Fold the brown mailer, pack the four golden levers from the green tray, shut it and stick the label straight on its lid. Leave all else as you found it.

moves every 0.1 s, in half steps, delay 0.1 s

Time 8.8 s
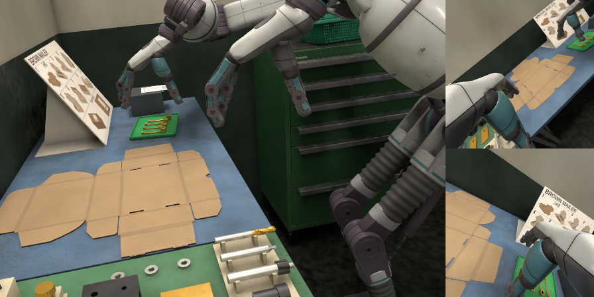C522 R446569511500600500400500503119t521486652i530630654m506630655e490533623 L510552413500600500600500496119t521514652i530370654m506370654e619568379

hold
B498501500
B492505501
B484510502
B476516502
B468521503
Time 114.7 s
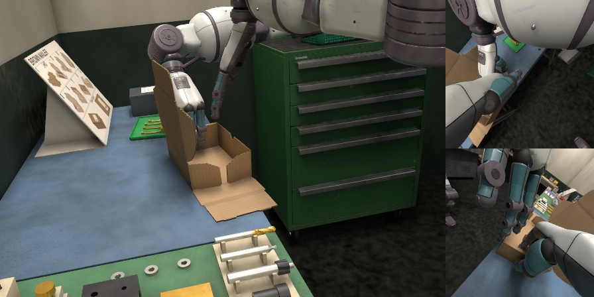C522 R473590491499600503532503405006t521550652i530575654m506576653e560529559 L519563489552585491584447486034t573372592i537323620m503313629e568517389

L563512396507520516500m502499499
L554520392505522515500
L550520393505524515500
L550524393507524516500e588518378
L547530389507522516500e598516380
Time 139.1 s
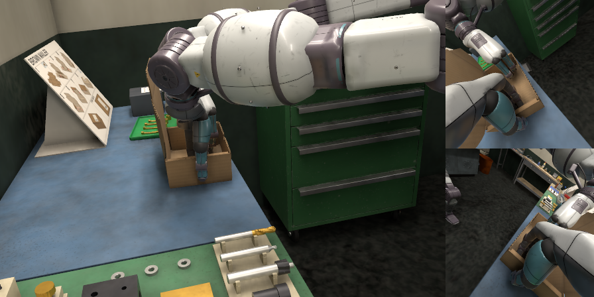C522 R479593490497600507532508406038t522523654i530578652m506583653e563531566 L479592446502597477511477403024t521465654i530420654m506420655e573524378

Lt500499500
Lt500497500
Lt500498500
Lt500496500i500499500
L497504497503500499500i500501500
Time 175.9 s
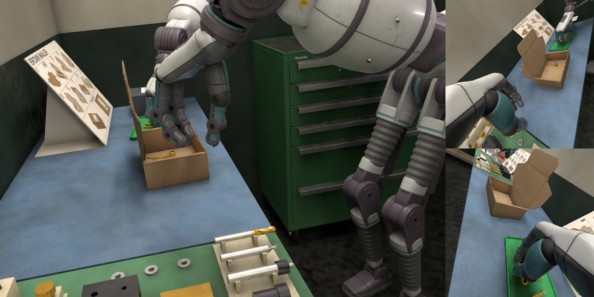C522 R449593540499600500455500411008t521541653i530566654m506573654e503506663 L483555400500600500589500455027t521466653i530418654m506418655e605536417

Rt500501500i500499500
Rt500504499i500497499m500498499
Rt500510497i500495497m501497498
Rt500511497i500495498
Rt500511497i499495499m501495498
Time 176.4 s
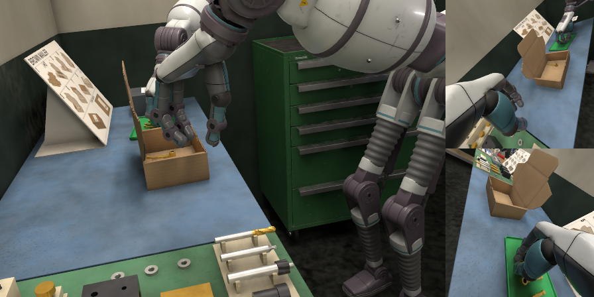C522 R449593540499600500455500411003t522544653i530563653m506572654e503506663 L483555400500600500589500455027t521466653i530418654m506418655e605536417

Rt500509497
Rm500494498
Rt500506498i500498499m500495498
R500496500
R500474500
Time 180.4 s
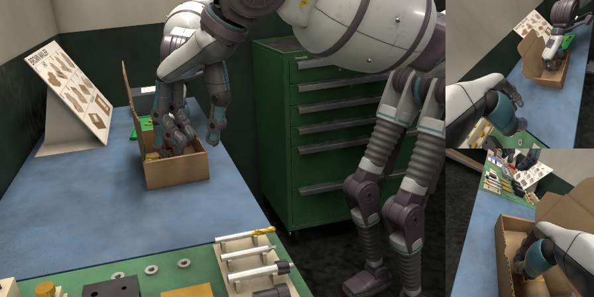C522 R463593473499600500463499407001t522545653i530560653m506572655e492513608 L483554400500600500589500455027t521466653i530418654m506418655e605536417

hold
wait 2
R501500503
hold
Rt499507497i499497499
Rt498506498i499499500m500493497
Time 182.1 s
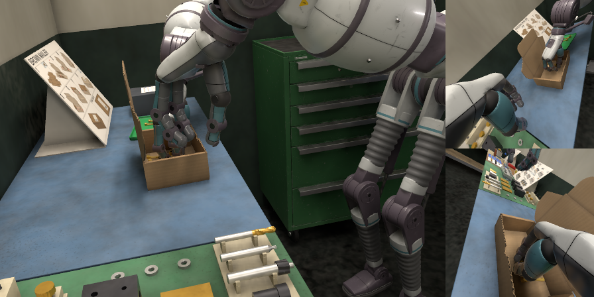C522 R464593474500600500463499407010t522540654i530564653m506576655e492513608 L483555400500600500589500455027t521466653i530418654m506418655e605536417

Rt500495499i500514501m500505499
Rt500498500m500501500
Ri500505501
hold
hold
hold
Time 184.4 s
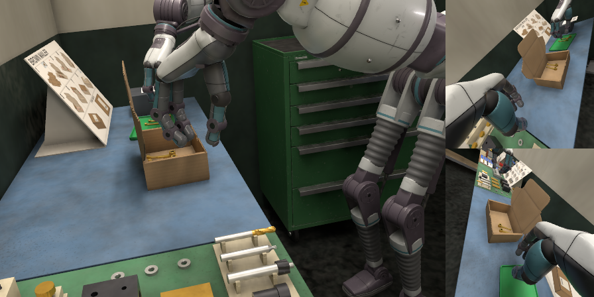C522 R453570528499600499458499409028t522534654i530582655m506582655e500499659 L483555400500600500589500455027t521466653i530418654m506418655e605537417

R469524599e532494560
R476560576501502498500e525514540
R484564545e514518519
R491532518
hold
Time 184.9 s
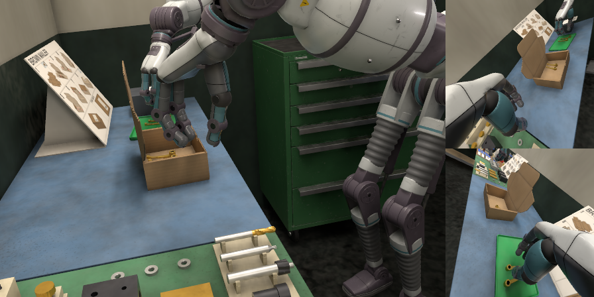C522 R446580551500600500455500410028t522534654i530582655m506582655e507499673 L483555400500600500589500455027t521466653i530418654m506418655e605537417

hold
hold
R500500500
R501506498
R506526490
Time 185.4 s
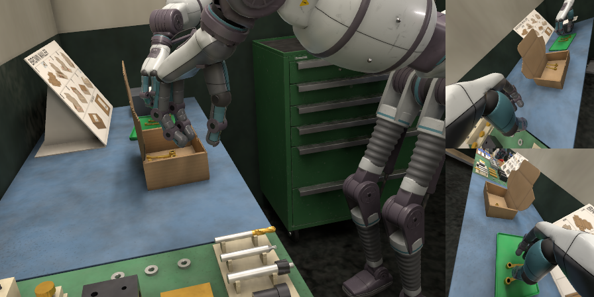C522 R446580551500600500455500410028t522534654i530582655m506582655e507499673 L483555400500600500589500455027t521466653i530418654m506418655e605536417

R513544484
R512546487
R506536496
R501530498
R502530501
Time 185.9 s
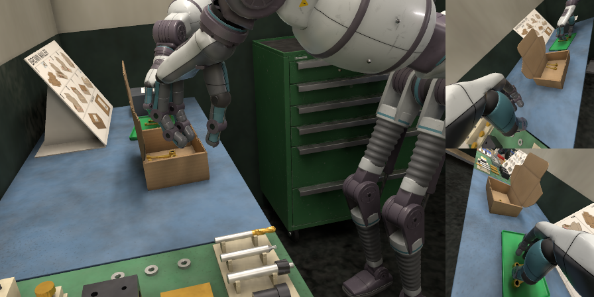C522 R448589549500600500455500410028t522534654i530582655m506582655e507503670 L483555400500600500589500455027t521466653i530418654m506418655e605536417

R500518500
hold
R500500500
hold
hold
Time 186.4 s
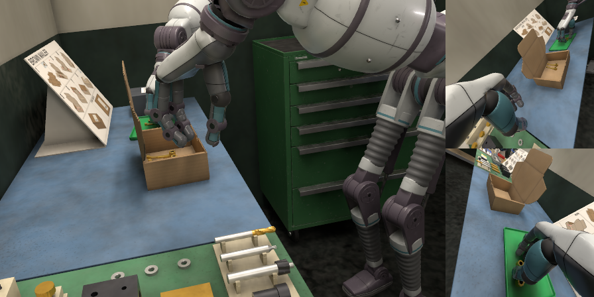C522 R448593549500600500455500410028t522534654i530582655m506582655e507505670 L483555400500600500589500455027t521466653i530418654m506418655e605536417

hold
Rt499505500i500496500m500496500
Rt499506500i500494500m500495500
Rt500506500i500494500m500495500
Rt500506500i500494500m500495500
Rt500506500i500494500m500495500
Rt500506500i500494500m500495500
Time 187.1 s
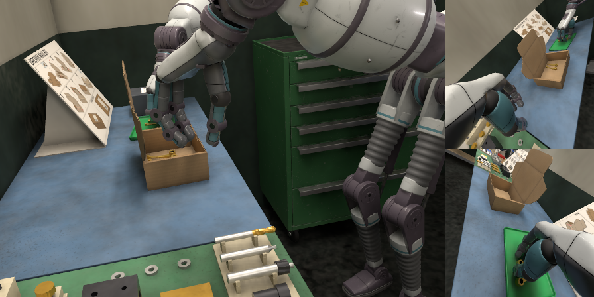C522 R448593549500600500455500410016t521540654i530575655m506576655e507505670 L483555400500600500589500455027t521466653i530418654m506418655e605536417

Rt500501500i500493500m500501500
Rt500500499i500493499
Rt500505498i500498499m500498499
Rt500510497i499497498m500495499
Rt501513496i499496497m500494498
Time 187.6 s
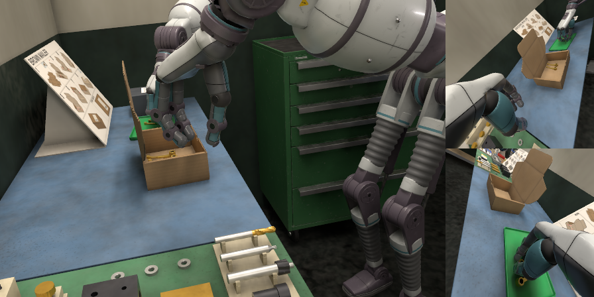C522 R448593549500600500455500410007t522543653i530566654m506575655e507505670 L483555400500600500589500455027t521466653i530418654m506418655e605536417

Rt500510497i499496498
Rt500507498i500498499
hold
hold
R500476500
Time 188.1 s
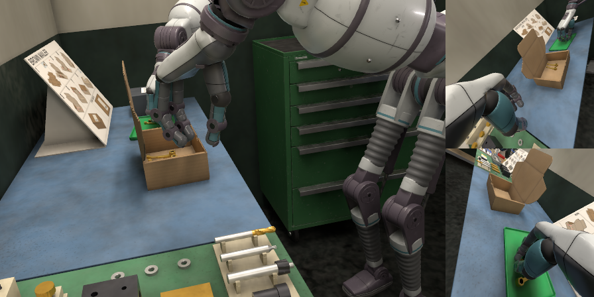C522 R448593549500600500455500410002t522547653i530565653m506574655e507505670 L483555400500600500589500455027t521466653i530418654m506418655e605536417

R500450500e499476508
R499416497e499462513
R503400493e498460510
R511410461e487470488
R521442427500498500500t499508498i500498500m501494498e473486459
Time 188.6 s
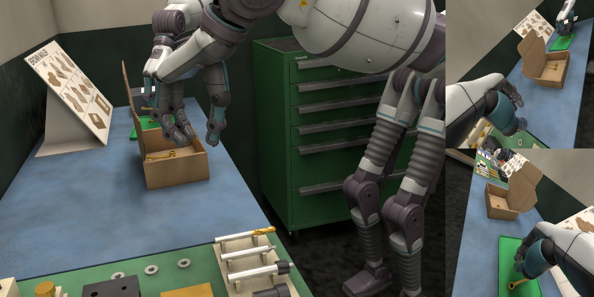C522 R448578548500600500455500410002t522547653i530565653m505574655e507498672 L483555400500600500589500455027t521466653i530418654m506418655e605537417

R528476399500496500500t499509497i500497499m501493497e464502434
R530492389500496500500t498506499i500499500m500494498e463508420
R531498385500496500500t498506498e463510414
R533500386500496500500e465510410
R532502388500496500500t499507497i500498499m501493497e468512407
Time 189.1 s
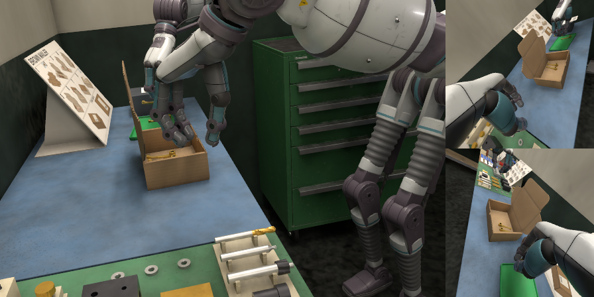C522 R455570524500600500458500409002t522547653i530565653m505574655e498498656 L483555400500600500589500455027t521466653i530418654m506418655e605536417

R529500386t499508497e473512405
R525502385499498502500t499509497i500497499m501492497e478512400
R521506383499496502500e481512397
R518508385e486512395
R516506386500496500500t498509497e491512393
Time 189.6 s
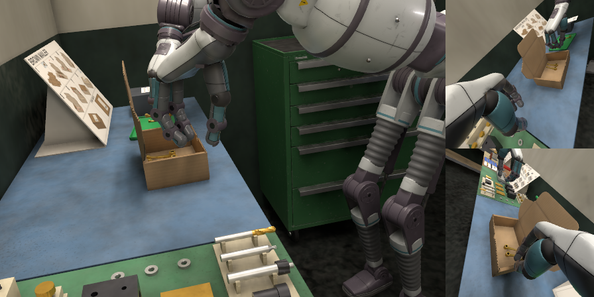C522 R462571494500600501461500408002t522547652i530564653m505574655e491501629 L483555400500600500589500455027t521466653i530418654m506418655e605537417

R516506386e497510391
R515508392497496501500e500510399
R511504431
hold
R497498501
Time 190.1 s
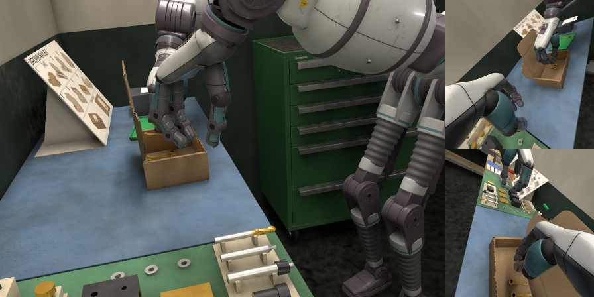C522 R466573466501600501464501407001t522548652i530564653m505574655e490503603 L483555399500600500589500455027t521466653i530418654m506418655e605537417

Rt497505498i500501500m501493496
R499506502
R500534500
R500564500
R500578500
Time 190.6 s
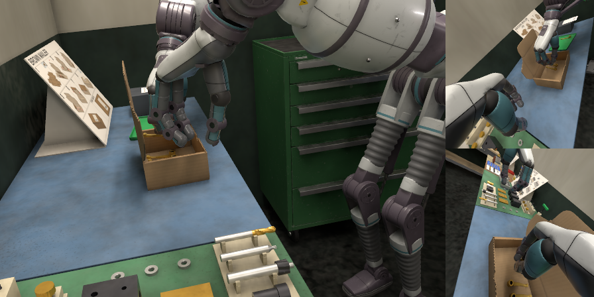C522 R465575467500600500463500407003t522547652i530565653m506574655e490505603 L483554400500600500589500455027t521466653i530418654m506418655e605537417

R497570501e510532491
R499556502e507522492
R502542501
R504526500
hold
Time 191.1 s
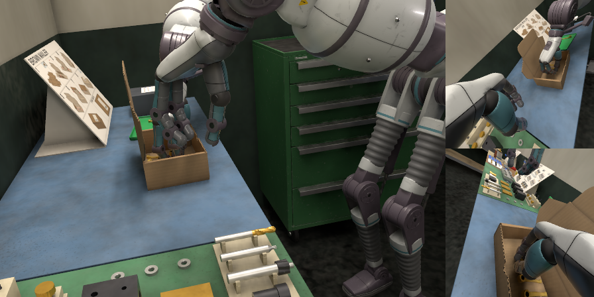C522 R465592467500600500464500407003t522547652i530565653m506574654e492513601 L483555400500600500589500455027t521466653i530418654m506418655e605536417

hold
hold
Rt498505499m500495498
Rt499502499m500498499
Rt500499500m500501500
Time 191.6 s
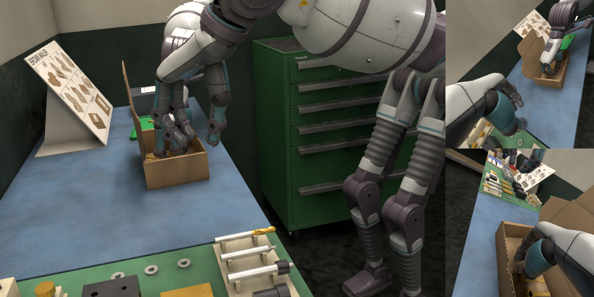C522 R465593466500600500463500407003t522546653i530565653m506574655e493514601 L483555400500600500589500455027t521466653i530418654m506418655e605537417

Ri500501500
Rt500499500i500502500m500501500
Rt500499500
Rt500497500i500504500m500503500
Rt500492500i500510501m500507500
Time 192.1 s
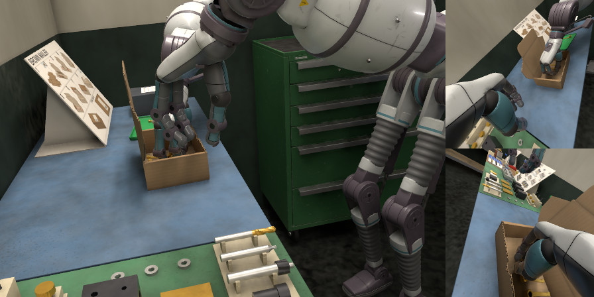C522 R465593466500600500463500407007t522544653i530567653m506576655e493514601 L483555400500600500589500455027t521466653i530418654m506418655e605537417

Rt500491500i500513501m500508499
Ri500511501m500504499
hold
Rt500498500i500503500m500498500
hold
hold
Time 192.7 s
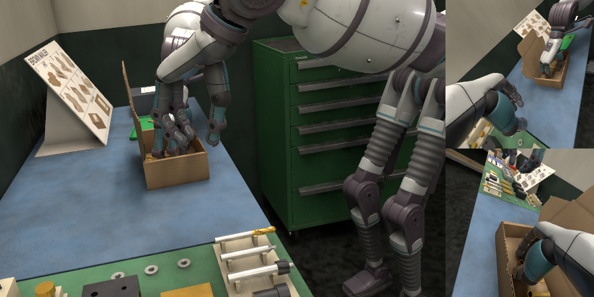C522 R465593466500600500463500407027t522535653i530581654m506582654e493514601 L483555400500600500589500455027t521466653i530418654m506418655e605537417

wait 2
R500496500
R500474500
R500446500
R499412502e487454510
R497400512e486444518
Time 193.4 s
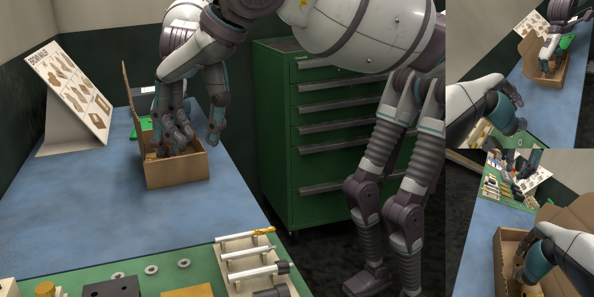C522 R465585466500600499463499407027t521534653i530582654m506582654e492511602 L483555400500600500589500455027t521466653i530418654m506418655e605537417

R492416546500492500500e488452551
R488452588502484501500e493472586
R482484614501480498500e500488606
R481494622501480498500e508492609
R481500622501480498500e512496608
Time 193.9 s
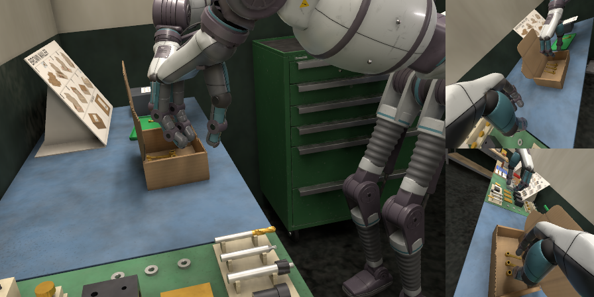C522 R463570485499600500474499403027t521534653i530582654m506582654e490502619 L483555400500600500589500455027t521466653i530418654m506418655e605537417

R481502622501478498500e518498604
R479504621501478496500e521502597
R473500621501478498500e526500590
R471506620501476498500e527504582
R468504621501476498500e528504576
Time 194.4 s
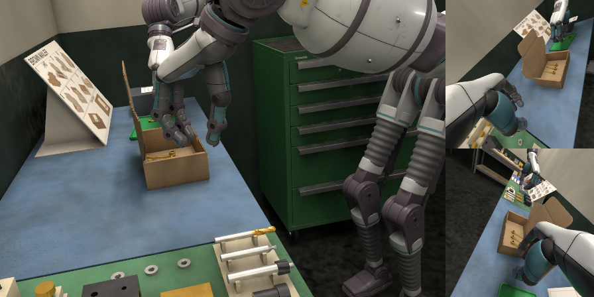C522 R458570516499600499493499400027t521534653i530582654m506582654e495501646 L483555400500600500589500455027t521466653i530418654m506418655e605537417

R469504619501476498500e528504570
R469506619503476497500e528502563
R467506618503476499500e527502556
R469512615501476498500e524504546
R475542594501480498500e520514532
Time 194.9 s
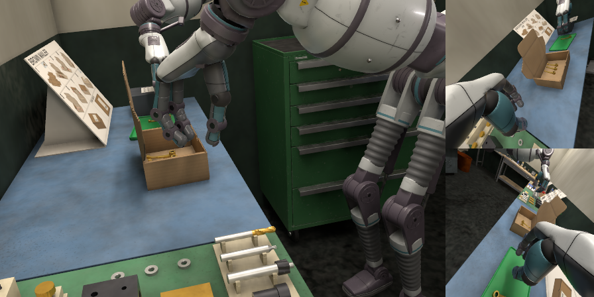C522 R450571547499600499515499401027t521534653i530582654m506582654e503502664 L483555400500600500589500455027t521466653i530418654m506418655e605537417

R482566566503488499500
R492558536503494499500
R496520511
hold
hold
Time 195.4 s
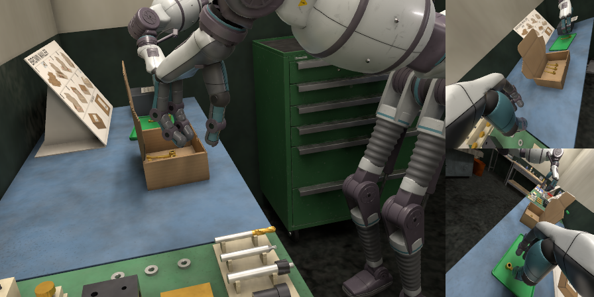C522 R446580559499600499523499403027t521534653i530582654m506582654e506505669 L483554400500600500589500455027t521466653i530418654m506418655e605537417

hold
hold
R509526504
R517548507
R517550507
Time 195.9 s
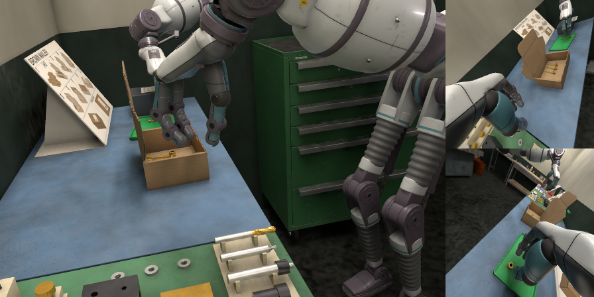C522 R448584560499600500523500403027t521534653i530582654m506582654e506506669 L483555400500600500589500455027t521466653i530418654m506418655e605537417

R507534503500500500500
R502530501
R500530500e499506493
R500518500
hold
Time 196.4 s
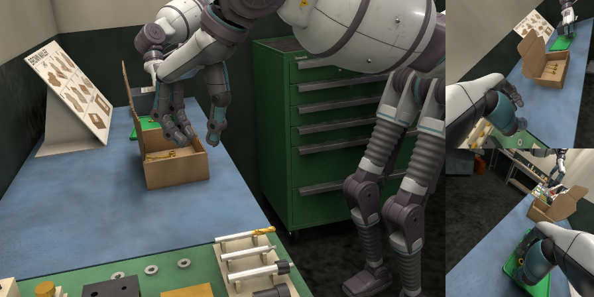C522 R449593560500600500523500403027t521534653i530582654m506582654e507510669 L483555400500600500589500455027t521466653i530418654m506418655e605537417

hold
R500500500
Rt500500501m500499501
Rt500504501i500497501m500496501
Rm500495500
Rt500506500i500496501m500494500
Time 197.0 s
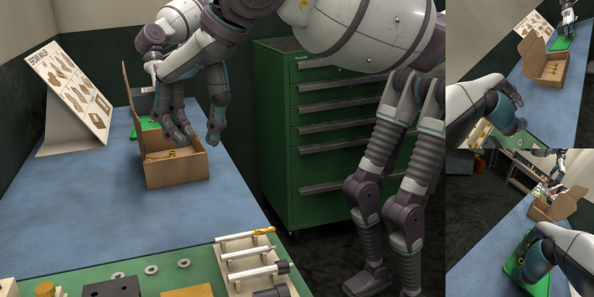C522 R449593560500600500523500403024t521536654i530581655m506579655e507510668 L483555400500600500589500455027t521466653i530418654m506418655e605536417

Rt500506500i500494500m500494500
Rt500506500i500493500m500495500
Rt500505499i500492499m500494499
Rt500506499i500493499m500494499
Rt500501500i500493500m500499500
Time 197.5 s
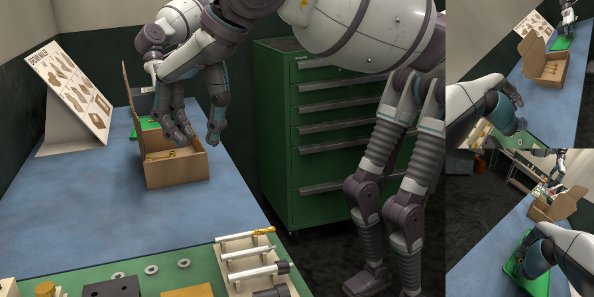C522 R449593560500600500523500403009t522543654i530572655m506572655e507510668 L483555400500600500589500455027t521466653i530418654m506418655e605536417

Rt500502499i500499499m500499499
Rt500507498i499497498m500498499
Rt501512496i499496497m501496498
Rt501509498m501497499
hold
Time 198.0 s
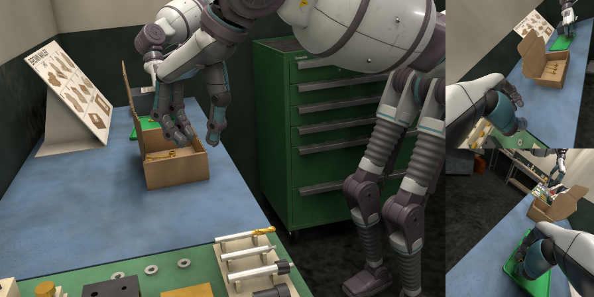C522 R449593560500600500523500403006t522544653i530570654m506571655e507510668 L483555400500600500589500455027t521466653i530418654m506418655e605536417

Rt500507498
hold
hold
R500476500
R500448500
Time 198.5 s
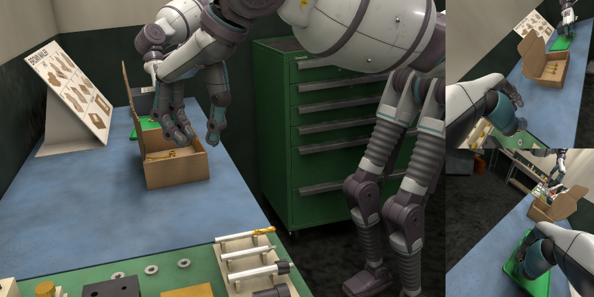C522 R449593560500600500523500403006t522544653i530570654m506571655e507510668 L483555400500600500589500455027t521466653i530418654m506418655e605536417

R498414499
R503400493e496460509
R508412458e484466487
R515446420i500496499e472484458
R521480394501498498500t500509497i500495498m500496498e465500436
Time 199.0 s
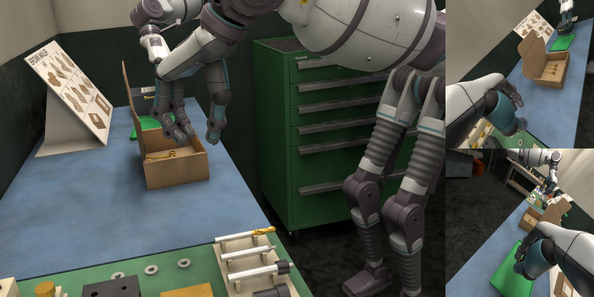C522 R451572555499600499523500403006t522544653i530570654m506571655e506502670 L483554400500600500589500455027t521466653i530418654m506418655e605536417

R521492383t500507498i500496499e465504426
R522498382e466506419
R526502383t500508498i500495499e467510416
R526500383499498502500t500509497i500494498e470508415
R526498383t501510497m500496498e473506412
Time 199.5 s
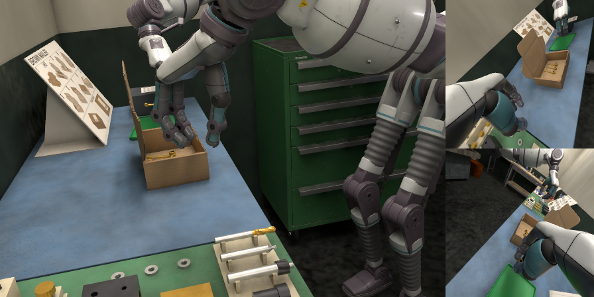C522 R456570525500600500524500403006t522544653i530570655m506571654e497503650 L483555400500600500589500455027t521466653i530418654m506418655e605537417

R526500383t501511497i499494498e478506409
R527504384498498499500e482506406
R527504384e487506404
R529508386e489508403
R531506385e494506403
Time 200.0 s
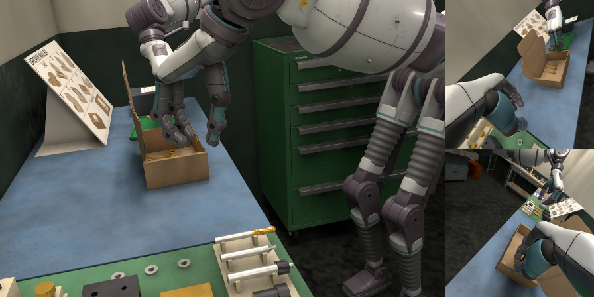C522 R463571494501600500526500403006t522545653i530570655m505571654e491505625 L483555400500600500589500455027t521466653i530418654m506418655e605537417

R531508385499500502500e497506400
R529506385e502504398
R528506393e507504403
R519504432e507504440
Re504502480
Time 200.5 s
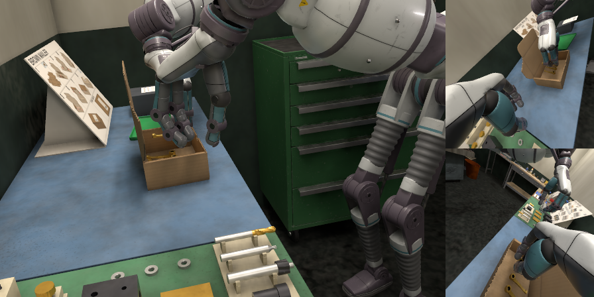C522 R471573464500600500526500403006t522545653i530570655m505571654e491506598 L483555400500600500589500455027t521466653i530418654m506418655e605537417

R499500504
Rt500506498i500495498
hold
hold
Rt500507498i500496499m501497499
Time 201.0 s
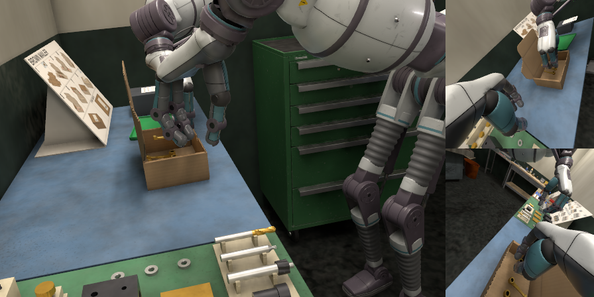C522 R471573464500600500526500403006t522544653i530570654m505571654e491506596 L483555400500600500589500455027t521466653i530418654m506418655e605537417

R499500497
hold
hold
hold
hold
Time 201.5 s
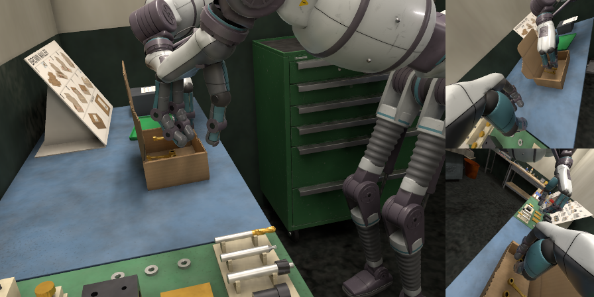C522 R471573464500600500526500403006t522544653i530570655m506571655e491506595 L483555400500600500589500455027t521466653i530418654m506418655e605537417

R500532500500498500500
R500566500
R502582501e510540491
R500570500e509532493
R500554500e509526493
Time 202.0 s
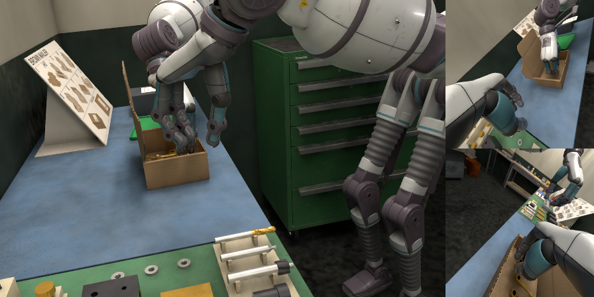C522 R470585464500600500527500404006t522544653i530570655m506571655e493512594 L483555400500600500589500455027t521466653i530418654m506418655e605537417

R502542501e509522495
R500520500
R502508501
hold
hold
